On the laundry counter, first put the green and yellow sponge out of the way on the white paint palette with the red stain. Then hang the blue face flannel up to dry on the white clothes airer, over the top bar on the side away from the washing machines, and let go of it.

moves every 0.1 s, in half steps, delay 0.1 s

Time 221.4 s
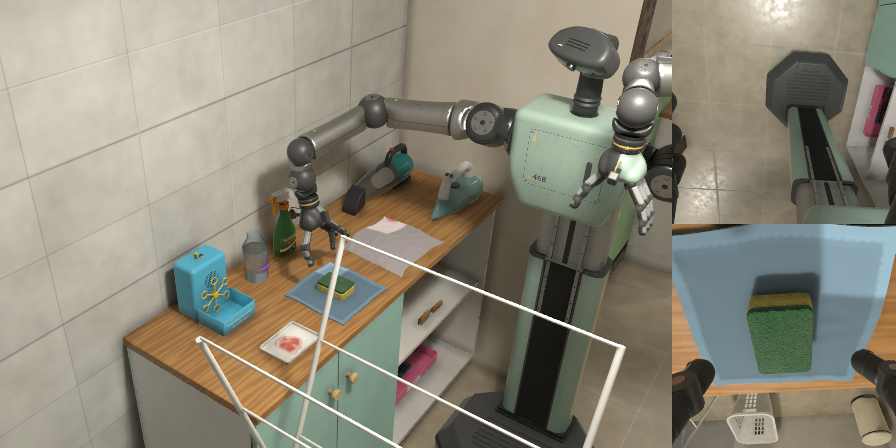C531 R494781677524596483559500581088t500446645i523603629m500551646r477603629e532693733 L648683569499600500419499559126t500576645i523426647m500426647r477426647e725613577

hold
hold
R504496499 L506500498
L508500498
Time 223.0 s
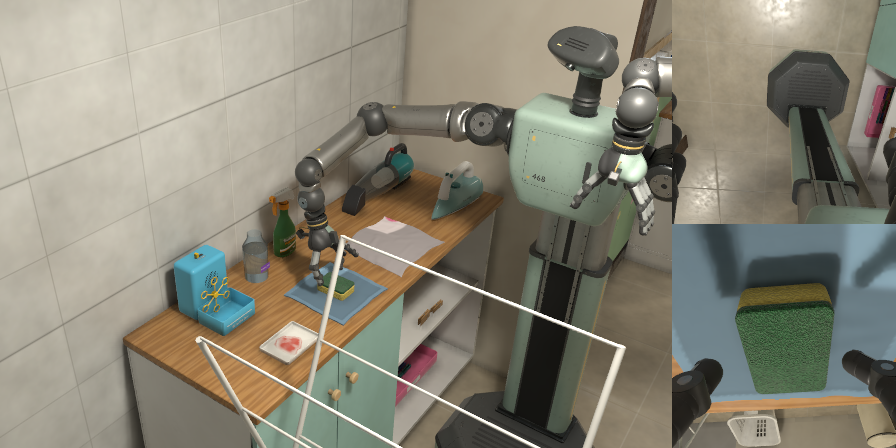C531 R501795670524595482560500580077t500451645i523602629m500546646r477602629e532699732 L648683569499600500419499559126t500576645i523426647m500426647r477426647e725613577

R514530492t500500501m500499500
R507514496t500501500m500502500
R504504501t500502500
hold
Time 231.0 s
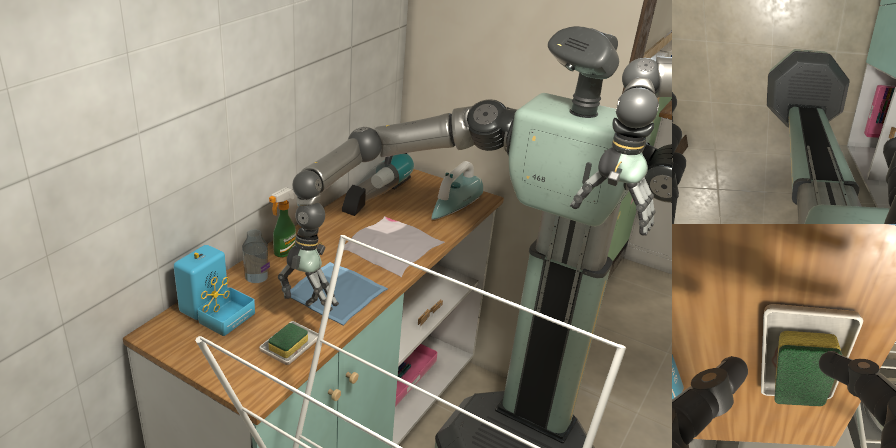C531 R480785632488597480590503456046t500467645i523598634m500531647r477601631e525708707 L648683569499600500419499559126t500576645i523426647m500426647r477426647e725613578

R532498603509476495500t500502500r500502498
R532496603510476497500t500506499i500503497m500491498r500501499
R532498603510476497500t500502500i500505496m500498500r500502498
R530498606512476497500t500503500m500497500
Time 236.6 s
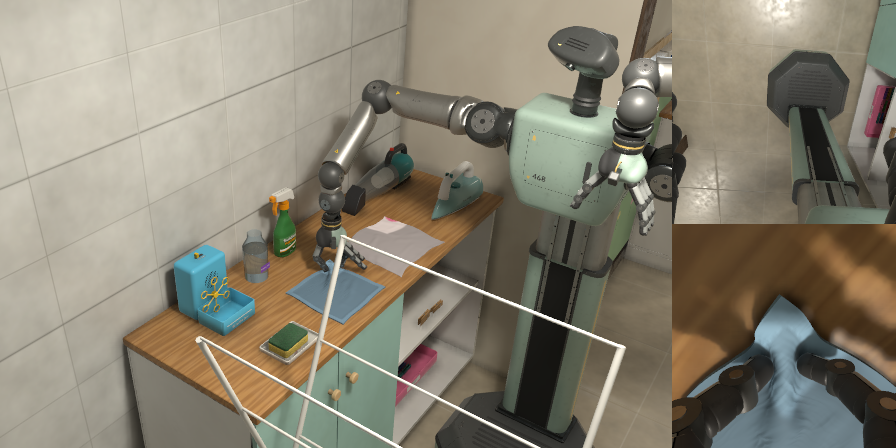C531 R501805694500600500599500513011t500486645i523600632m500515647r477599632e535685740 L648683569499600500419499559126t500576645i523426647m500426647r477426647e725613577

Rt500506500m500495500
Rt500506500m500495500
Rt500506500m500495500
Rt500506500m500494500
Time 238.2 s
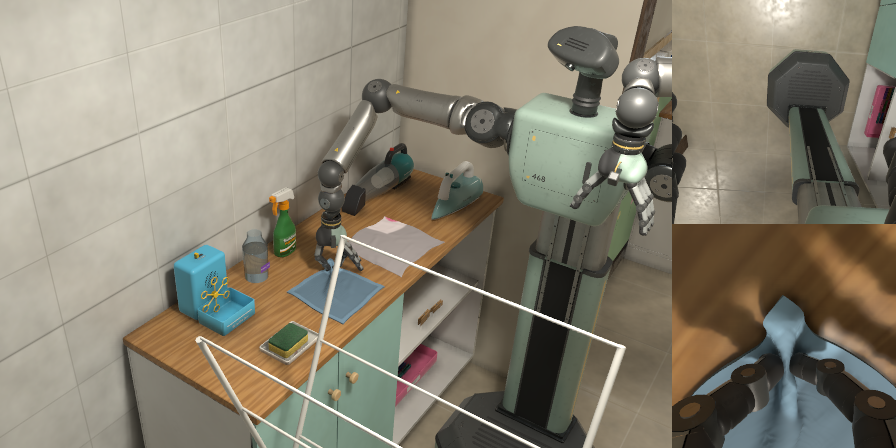C531 R500803693500600499599500513002t500491646i523588640m500511647r477587641e536684740 L648683569499600500419499559126t500576645i523426647m500426647r477426647e725613577

R488420478486504504500i500496502r500497501
R487408474485506504500r500496502
R490406472484506502500i500498501r500496502
R495408464484504502500i500497501r500495502
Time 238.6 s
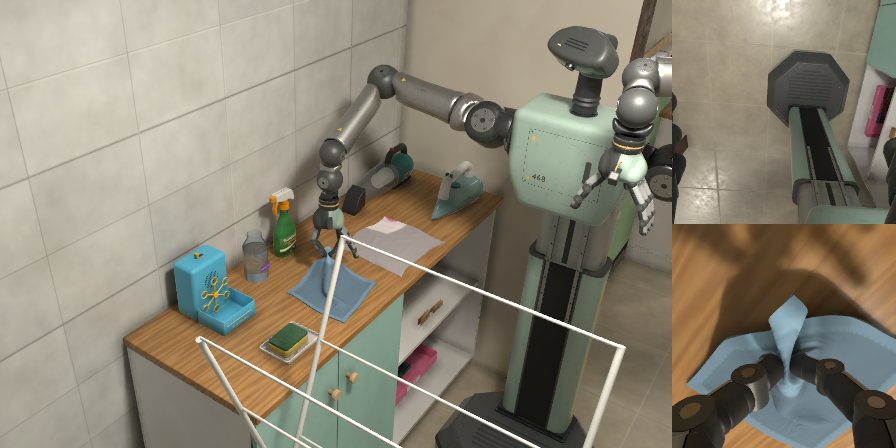C531 R497785688497599489600504509002t500491646i523584642m500511647r477584642e539675744 L648683569499600500419499559126t500576645i523426647m500426647r477426647e725613577

R501412456484504502500
R511416447484506502500i500497501r500496502
R520420437482506503500i500496502
R529424430483506505500r500498501
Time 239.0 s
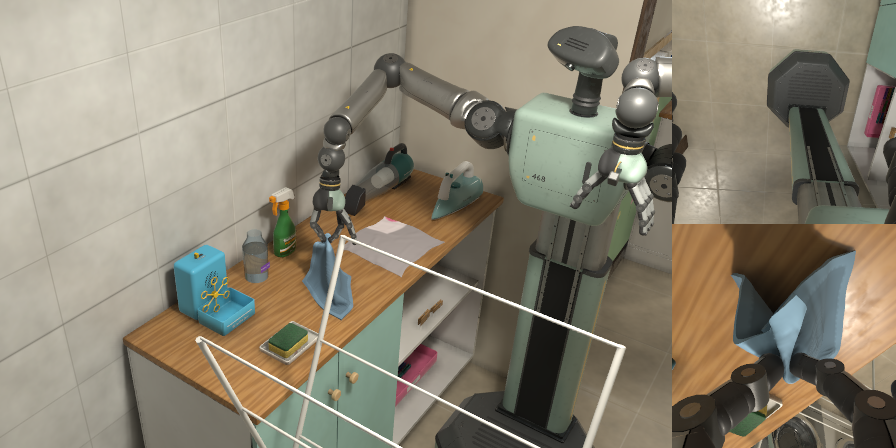C531 R498767677495597477600507504002t500491646i523581644m500511647r477579645e544667748 L648683569499600500419499559126t500576645i523426647m500426647r477426647e725613577

R534428425483506505500e509502512
R536430424482506503500
R536432424482506503500i500499500
R536434424482506503500
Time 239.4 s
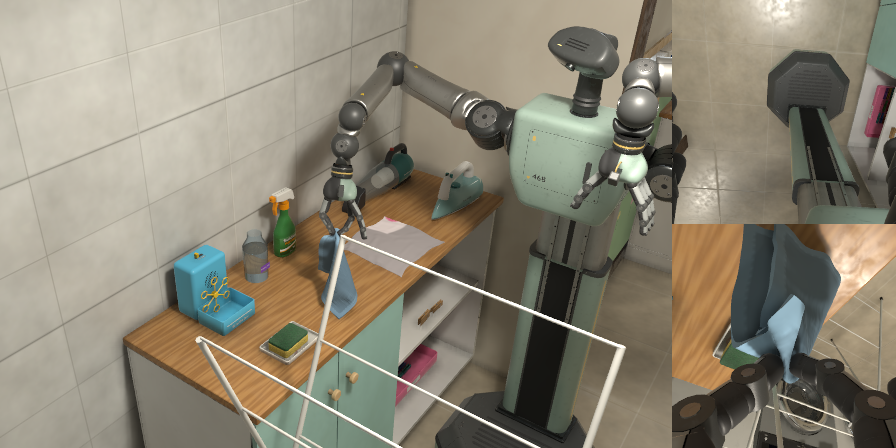C531 R504751661490593465599510498002t500491646i523578645m500511647r477577645e546667750 L648683569499600500419499559126t500576645i523426647m500426647r477426647e725614577

R535432422482506503500m500481491
R536430424482506503500
R536432424483506505500
R536434424483506505500
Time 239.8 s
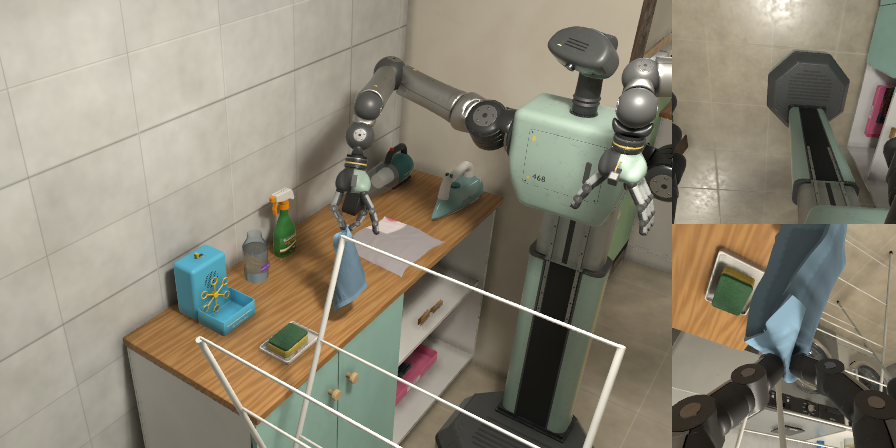C531 R512736643486587454599512492002t500491646i523577645m500510647r477577645e544670748 L648683569499600500419499559126t500576645i523426647m500426647r477426647e725614577

R536432424482506503500
R536432424482506503500
R535430422483506505500
R532436427483506505500e446562415
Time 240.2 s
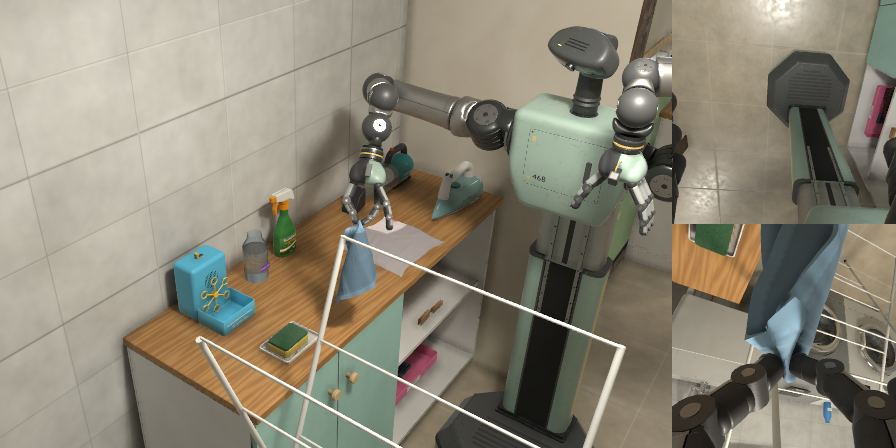C531 R519721626481580443598513486002t500491646i523577645m500510647r477577645e536679740 L648683569499600500419499559126t500576645i523426647m500426647r477426647e725614577

R532440432485504504500e458534418
R531442436486504504500e468504426 Le499498496
R533442435484506502500e474480432 Le498502499
R534438433484506502500e478468433 Le498504499
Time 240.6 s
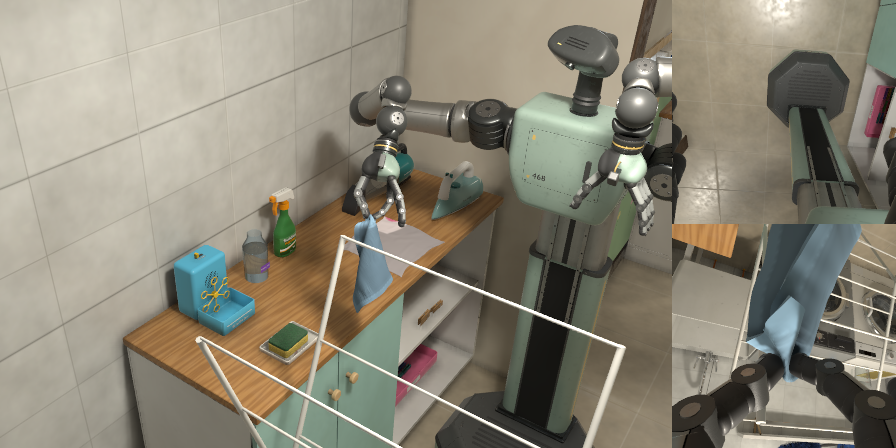C531 R525708611477573435597513481002t500491646i523577645m500510647r477577645e526687722 L648684569499600500419499559126t500576645i523426647m500426647r477426647e725613577

R534436433485506504500e482462430
R532438432483506505500e486462433
R526450443486504504500e492462448
R521462461490502503500e497470464
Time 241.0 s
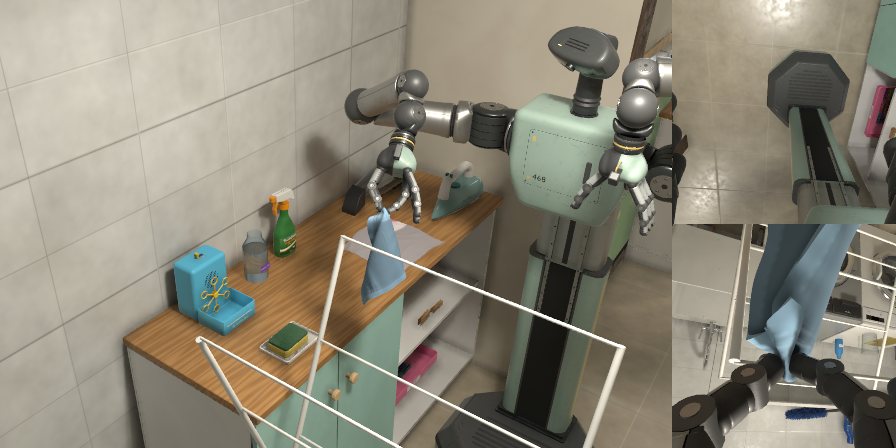C531 R531695596473564428596513475002t500491646i523577645m500510647r477577645e522679707 L648683568499600500419499559126t500576645i523426647m500426647r477426647e725614577

R513478480e497486482
Re500494492
R502496501498500501500
hold
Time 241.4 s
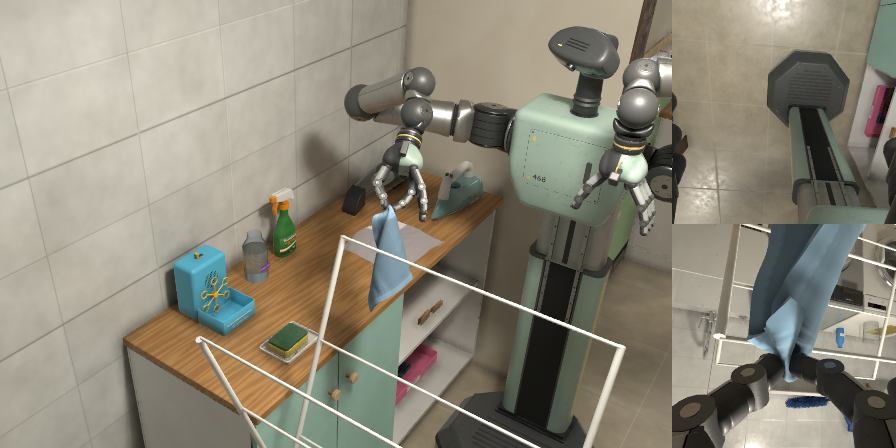C531 R533691592472562427596513474002t500491646i523577645m500510647r477577645e522675702 L648683568499600500419499559126t500576645i523426647m500426647r477426647e725614577

hold
hold
hold
hold
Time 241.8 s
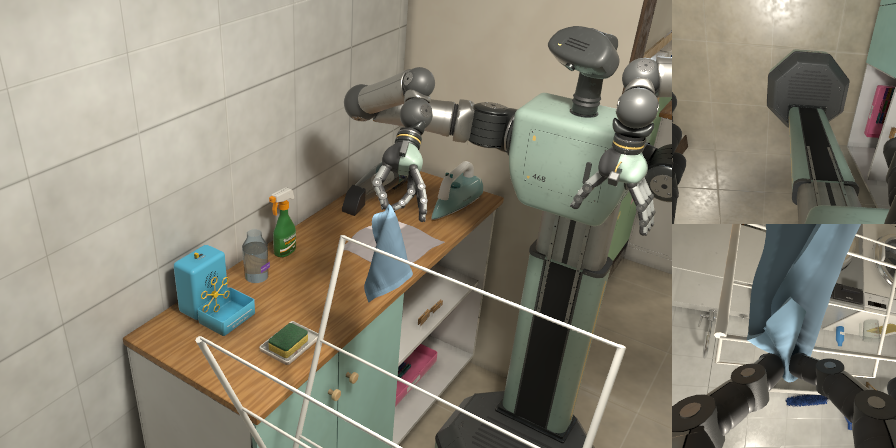C531 R533691592471561426596513474002t500491646i523577645m500510647r477577645e522675703 L648683568499600500419499559126t500576645i523426647m500426647r477426647e725614577

R503498503
hold
hold
hold
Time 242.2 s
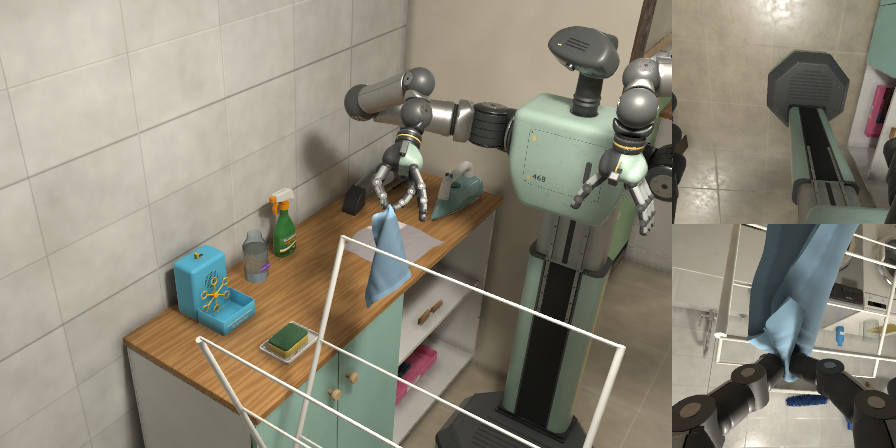C531 R533691592472561426596513474002t500491646i523577645m500510647r477577645e522675703 L648683569499600500419499559126t500576645i523426647m500426647r477426647e725614577

hold
hold
hold
hold
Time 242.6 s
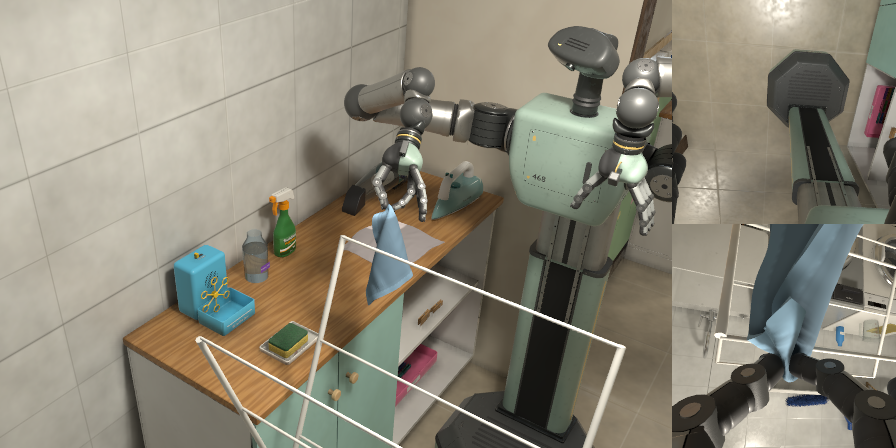C531 R533691592472561426596513474002t500491646i523577645m500510647r477577645e522675703 L648683568499600500419499559126t500576645i523426647m500426647r477426647e725614577

hold
hold
hold
hold
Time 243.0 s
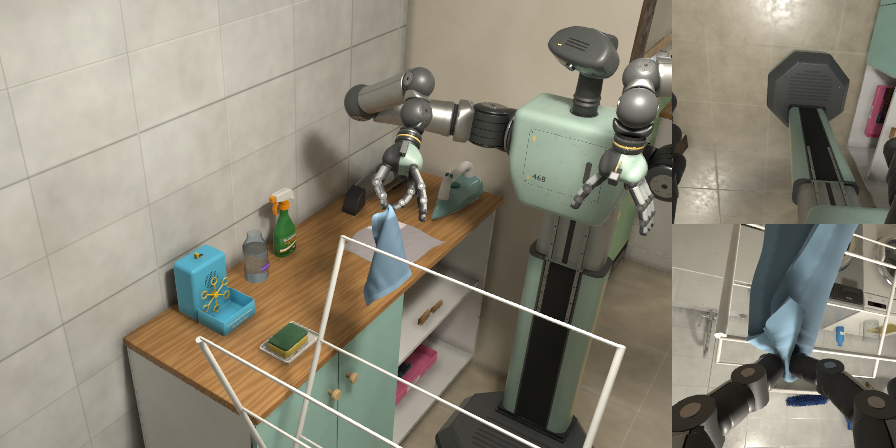C531 R533691592472561426596513474002t500491646i523577645m500510647r477577645e522675703 L648683569499600500419499559126t500576645i523426647m500426647r477426647e725614577

hold
hold
hold
hold
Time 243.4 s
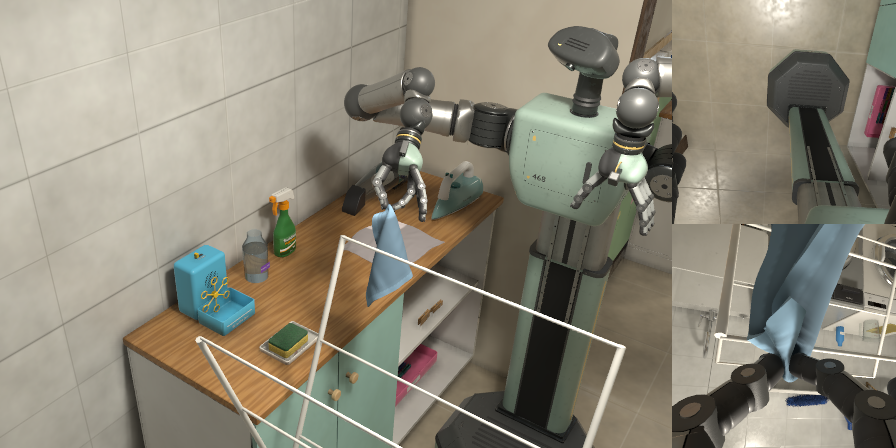C531 R533691592472561426596513474002t500491646i523577645m500510647r477577645e522675703 L648683569499600500419499559126t500576645i523426647m500426647r477426647e725614577

hold
hold
hold
hold
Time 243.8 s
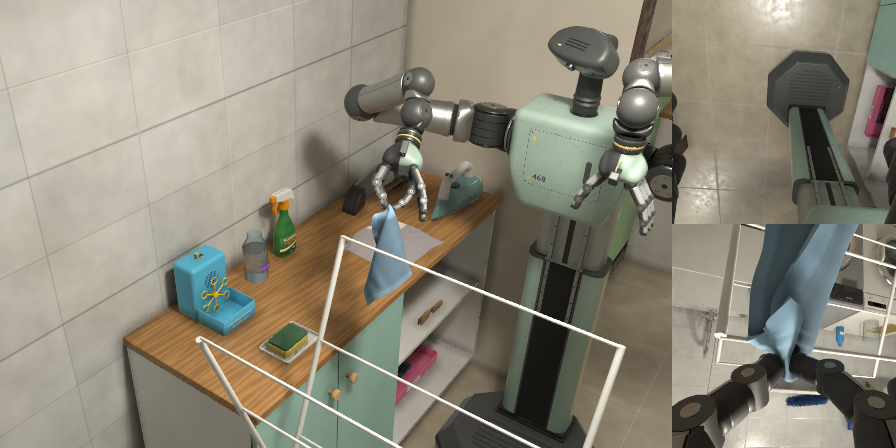C531 R533691592472561426596513474002t500491646i523577645m500510647r477577645e522675703 L648683569499600500419499559126t500576645i523426647m500426647r477426647e725614577

hold
hold
hold
hold
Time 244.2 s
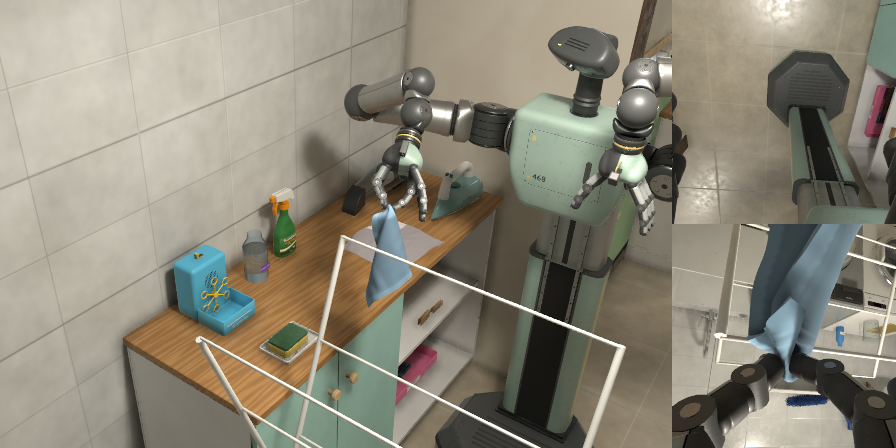C531 R533691592472561426596513474002t500491646i523577645m500510647r477577645e522675703 L648683569499600500419499559126t500576645i523426647m500426647r477426647e725614577

hold
hold
hold
hold
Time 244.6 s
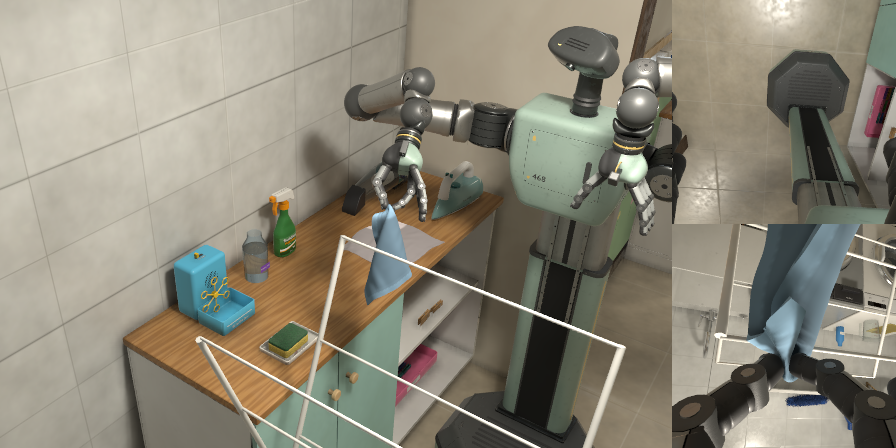C531 R533691592472561426596513474002t500491646i523577645m500510647r477577645e522675703 L648683569499600500419499559126t500576645i523426647m500426647r477426647e725614577

hold
hold
hold
hold
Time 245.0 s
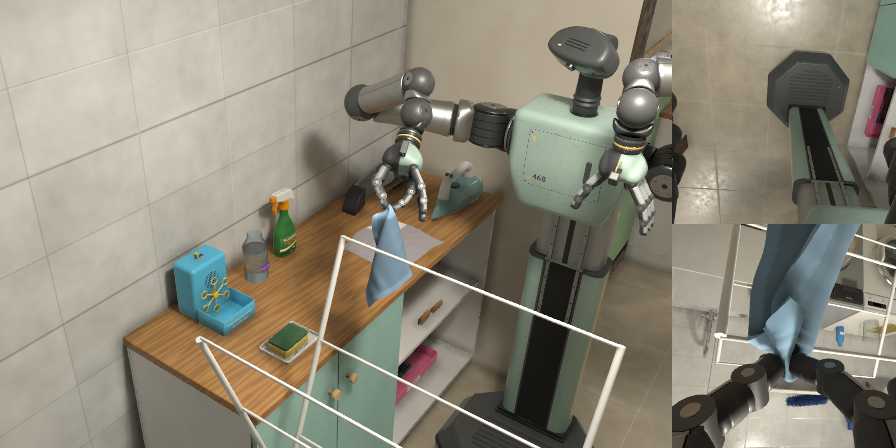C531 R533691592472561426596513474002t500491646i523577645m500510647r477577645e522675703 L648683569499600500419499559126t500576645i523426647m500426647r477426647e725614577

hold
hold
hold
hold
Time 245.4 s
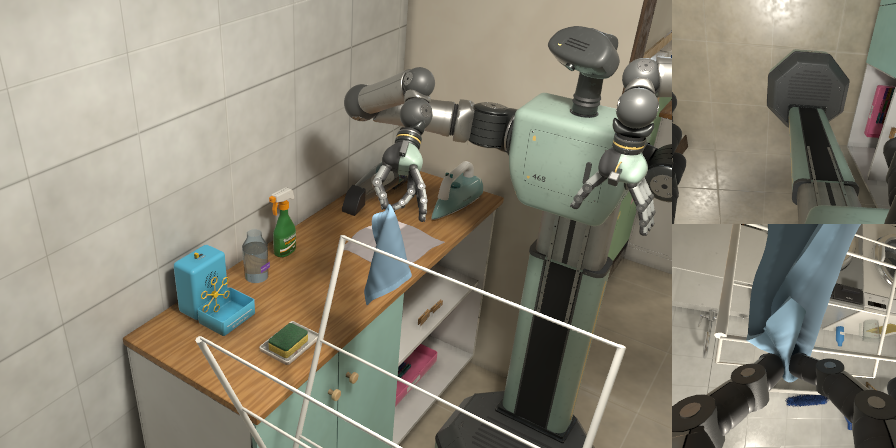C531 R533691592472561426596513474002t500491646i523577645m500510647r477577645e522675703 L648683569499600500419499559126t500576645i523426647m500426647r477426647e725614577

hold
hold
hold
hold
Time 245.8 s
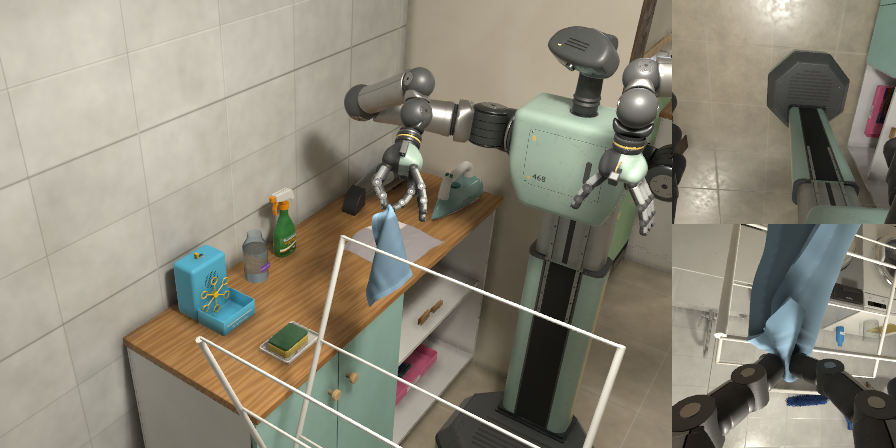C531 R533691592472561426596513474002t500491646i523577645m500510647r477577645e522675703 L648683569499600500419499559126t500576645i523426647m500426647r477426647e725614577

hold
hold
hold
hold
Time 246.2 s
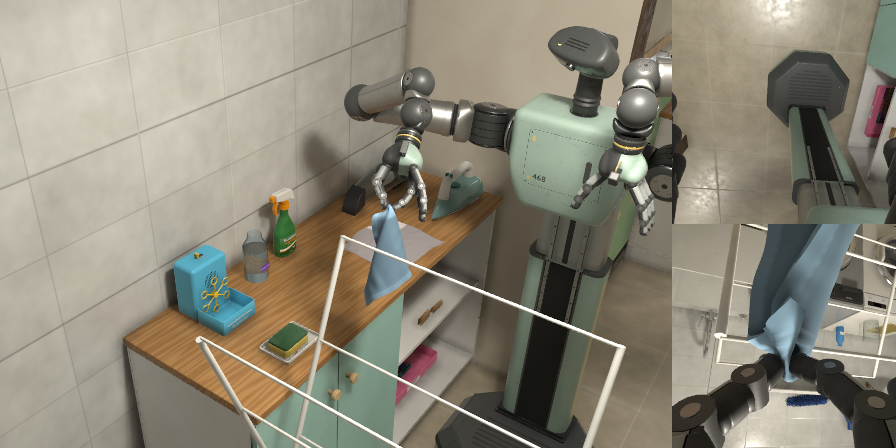C531 R533691592472561426596513474002t500491646i523577645m500510647r477577645e522675703 L648683569499600500419499559126t500576645i523426647m500426647r477426647e725614577

hold
hold
hold
hold
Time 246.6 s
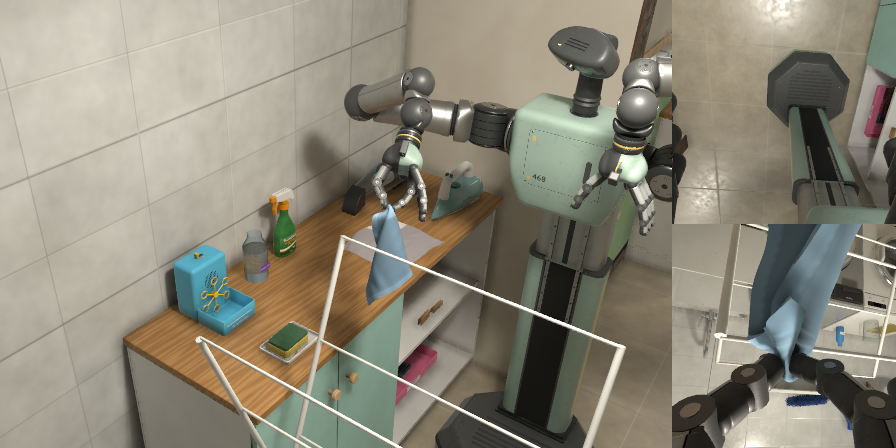C531 R533691592472561426596513474002t500491646i523577645m500510647r477577645e522675703 L648683569499600500419499559126t500576645i523426647m500426647r477426647e725614577

hold
hold
hold
R512478491494504500500e500484494
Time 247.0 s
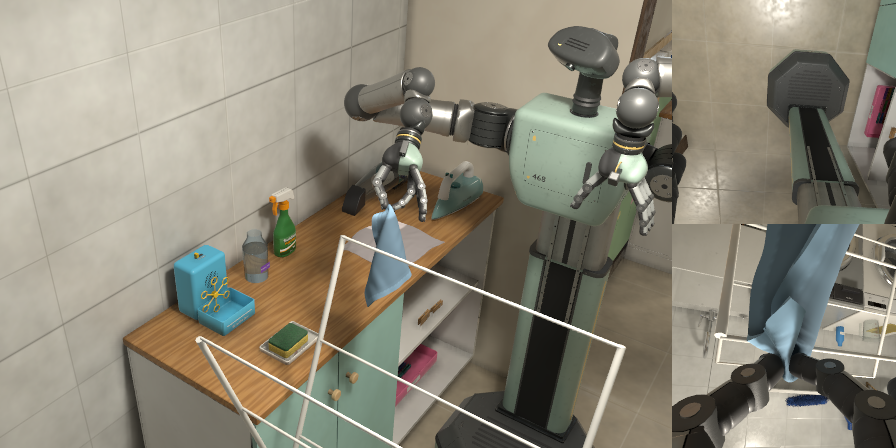C531 R533691592472561426596513474002t500491646i523577645m500510647r477577645e522675703 L648683569499600500419499559126t500576645i523426647m500426647r477426647e725614577

R522456480486506502500e505462486
R533434468479508506500e506448478
R541418460470510506500e511436472
R543412458469512506500e517426469
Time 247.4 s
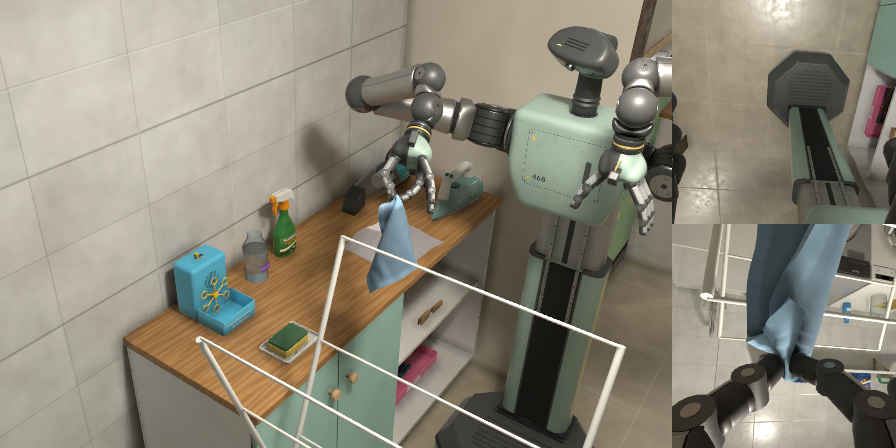C531 R537681586466551421594511467002t500491646i523577645m500510647r477577645e523668700 L648683569499600500419499559126t500576645i523426647m500426647r477426647e725614577

R542408456469512506500e524416465
R542412456470510506500e533412462
R540412454469510506500e542410462
R532414448469512506500e544416457
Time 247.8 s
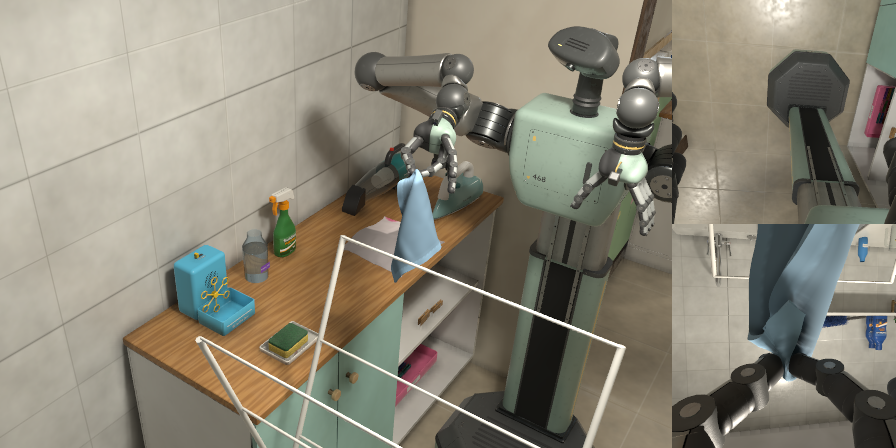C531 R546661576458530415590506457001t500491646i523577645m500510647r477577645e528650693 L648683568499600500419499559126t500576645i523426647m500426647r477426647e725614577

R521418439472510505500e547428452
R501430425476508504500e533456446
R480444418481506505500
R460466413488504503500
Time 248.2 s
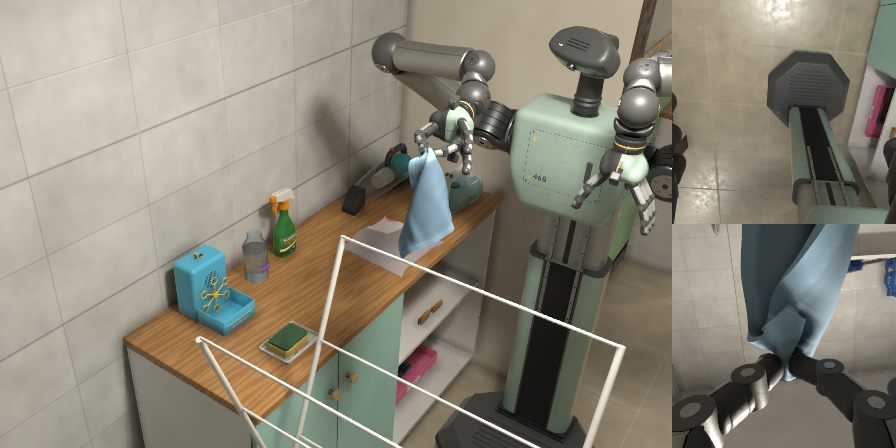C531 R548644561450511414587501450001t500491646i523577645m500510647r477577645e538634683 L649683568499600500419499559126t500576645i523426647m500426647r477426647e725614577

R446482413494502502500
R438496415
R440508421
R450536437504498499500
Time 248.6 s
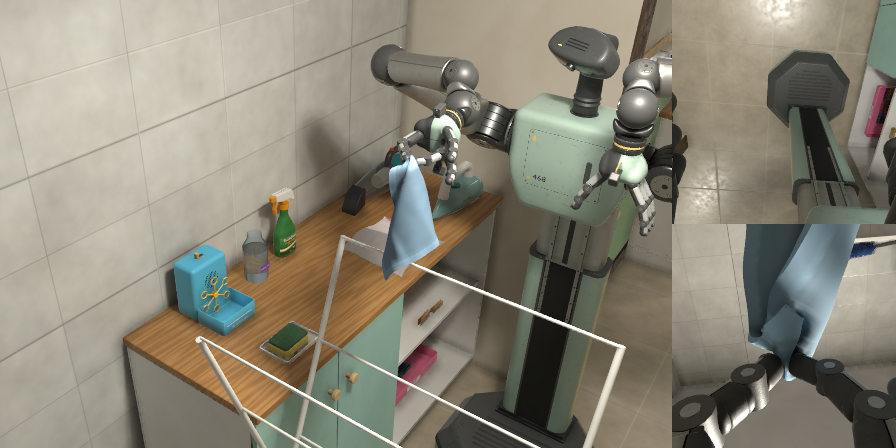C531 R536641541449508415586499448001t500491646i523577645m500510647r477577645e537638671 L648684568499600500419499559126t500576645i523426647m500426647r477426647e725614577

R468566459507498496500e493528473
R487586483509500494500e490528484
R502592501509500494500e485530491
R507596513509498494500e484530496
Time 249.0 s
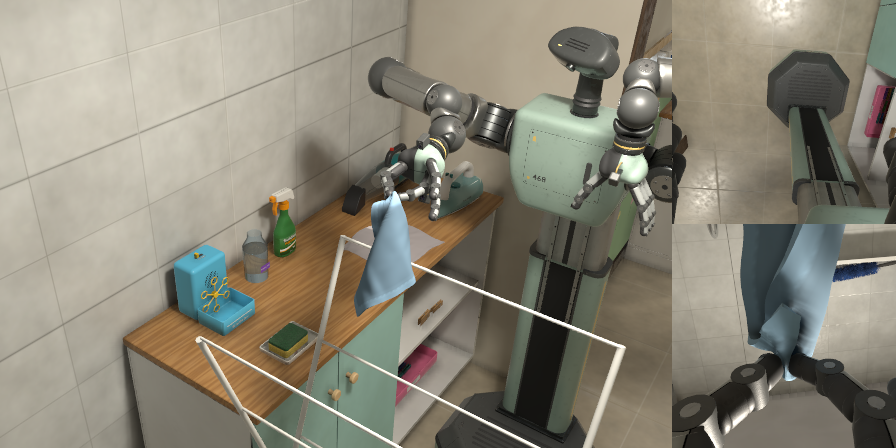C531 R530656533449514415586499449001t500491646i523577645m500510647r477577645e536644665 L648683568499600500419499559126t500576645i523426647m500426647r477426647e725614577

R511594518511500495500
R517582526514500492500
R529568538516500490500
R541534553518500489500e502490508
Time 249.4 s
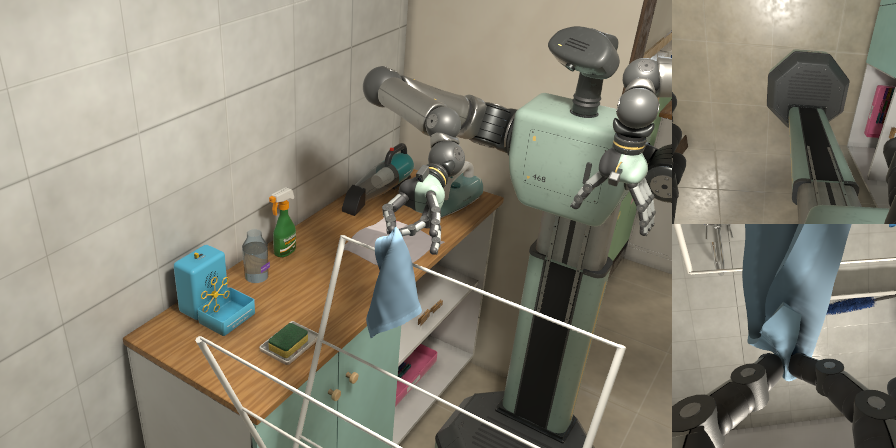C531 R533676537451525417586499449001t500491646i523577645m500510647r477577645e533650665 L648683568499600500419499559126t500576645i523426647m500426647r477426647e725614577

R550502565518500491500e512468513
R554492571516500492500e515460517
R552500571513500493500e515464519
R547514566507502496500e510474516
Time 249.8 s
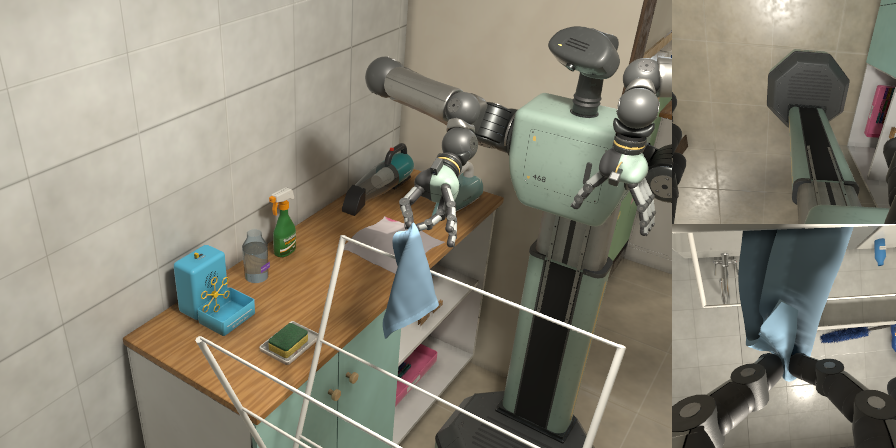C531 R544678551453537420586500449001t500491646i523577645m500510647r477577645e534645668 L648683568499600500419499559126t500576645i523426647m500426647r477426647e725614577

R544528563505502497500e514474513
R542542555e519464509
R538556550e525462502
R532566541e517480487
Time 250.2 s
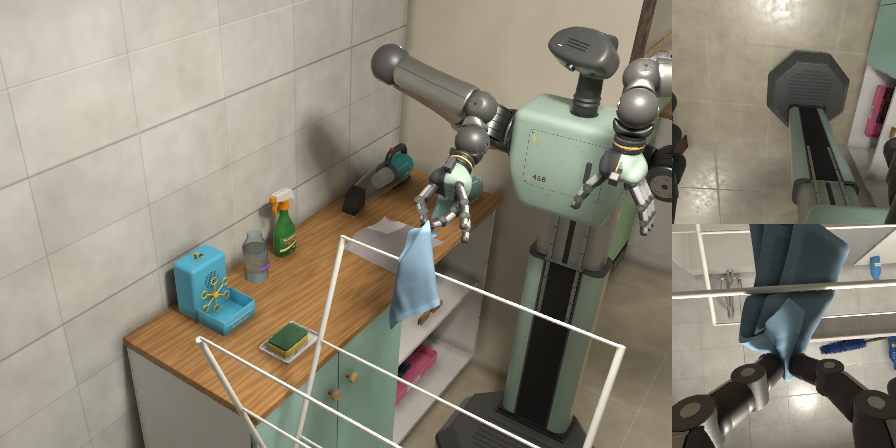C531 R553686563454540421586499449001t500491646i523577645m500510647r477577645e537638672 L648683568499600500419499559126t500576645i523426647m500426647r477426647e725614577

R523574531e506504469
R513580517e497522459
R503582503e492532455
R494582493e488544456
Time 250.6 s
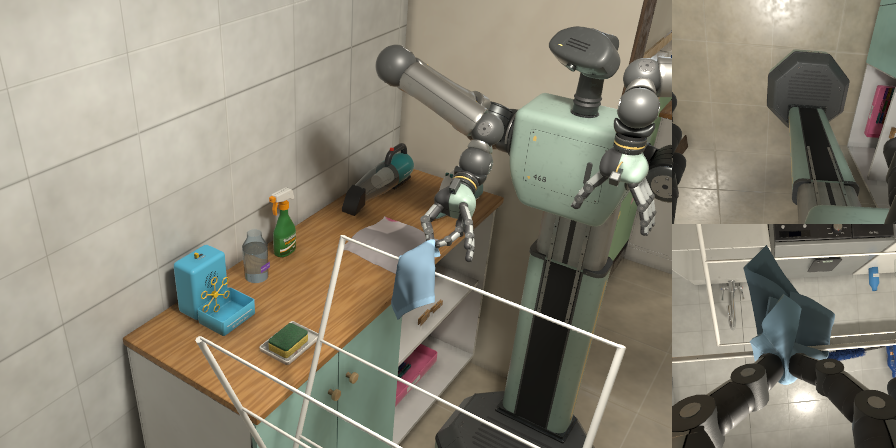C531 R557703569453541421586499449001t500491646i523577645m500510647r477577645e540637666 L648683568499600500419499559126t500576645i523426647m500426647r477426647e725614577

R490576486e483550465
R491562488
R494542491e480546489
R497520497e485532498
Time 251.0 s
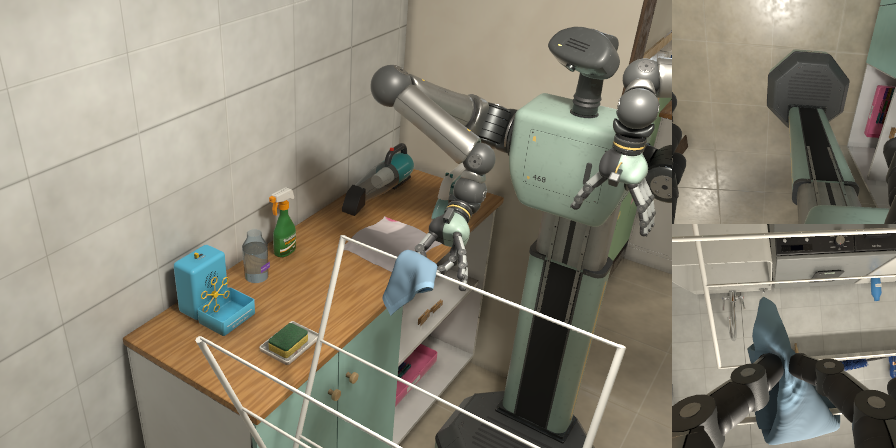C531 R554719565453541422586500449001t500491646i523577645m500510647r477577645e537647658 L648684568499600500419499559126t500576645i523426647m500426647r477426647e725614577

hold
R503498503
hold
hold
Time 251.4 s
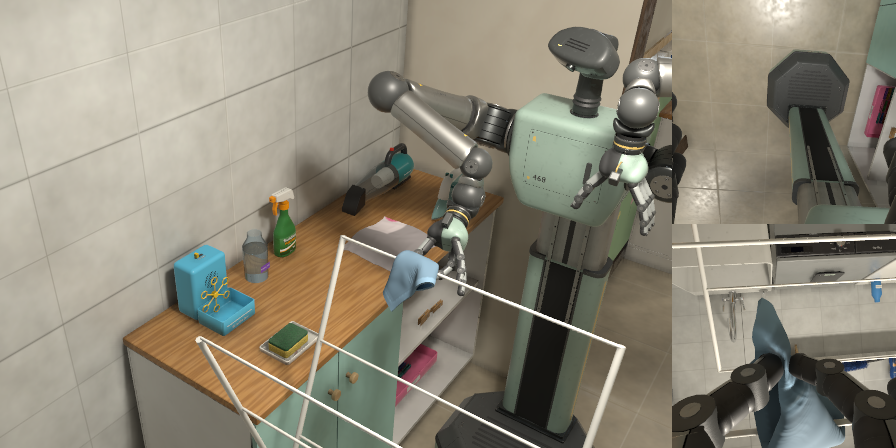C531 R554720565453541421586500449001t500491646i523577645m500510647r477577645e535650658 L648683568499600500419499559126t500576645i523426647m500426647r477426647e725614577

hold
hold
hold
R503502505
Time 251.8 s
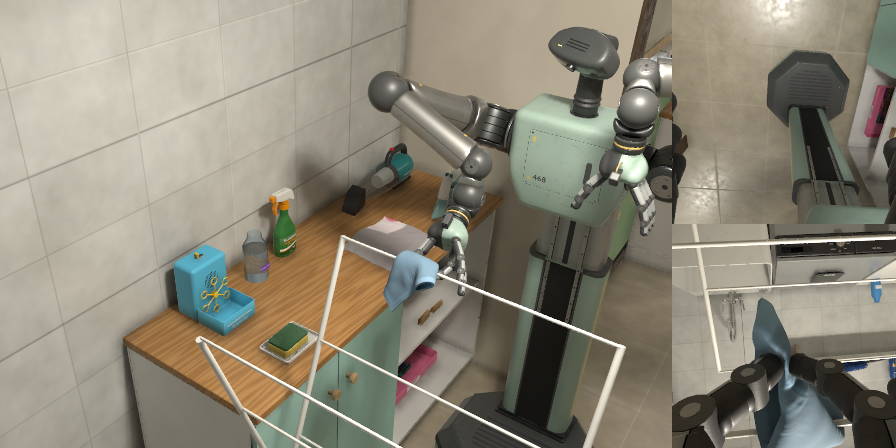C531 R554720565453541421586500449001t500491646i523577645m500510647r477577645e535650658 L648683568499600500419499559126t500576645i523426647m500426647r477426647e725614577

R506504509
Rt500508496i500507497m500488495r500507497
Rt500496498i500514492m500501498r500514492
Rt500488499i500521487m500510500r500519488
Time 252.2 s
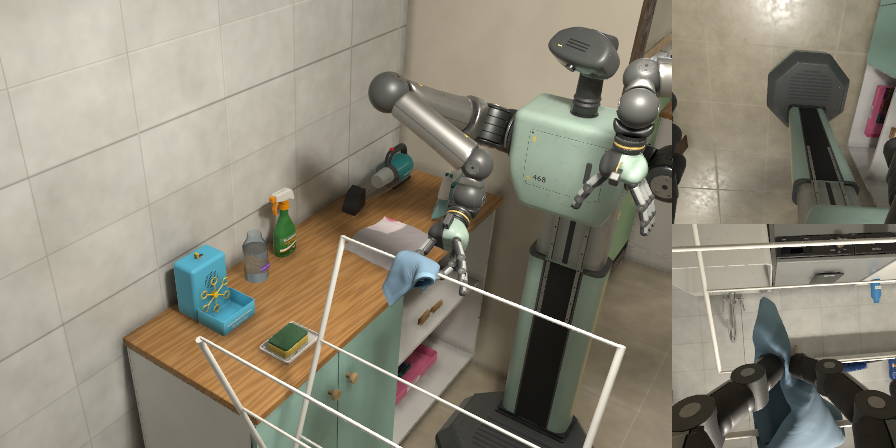C531 R555721566453541421586500449002t500490646i523581644m500510647r477581644e535650657 L648683568499600500419499559126t500576645i523426647m500426647r477426647e725614577

Rt500487499m500512500r500517488
Rt500488500i500511492
Rt500494500i500506495m500505500r500507495
Rt500498500m500501500r500504497
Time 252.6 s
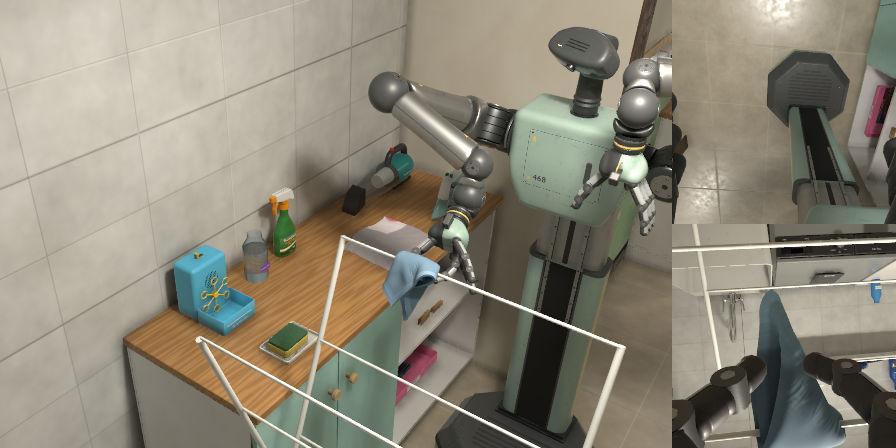C531 R555721566453541421586500449025t500478645i523599632m500521647r477599632e536650657 L648683568499600500419499559126t500576645i523426647m500426647r477426647e725614577

R503498505t500499500m500501500
R510500516505500497500t500495500m500504500
R520502530510500491500t500492500m500508500r500502498
R531502546515500488500t500492500m500508500e511470510
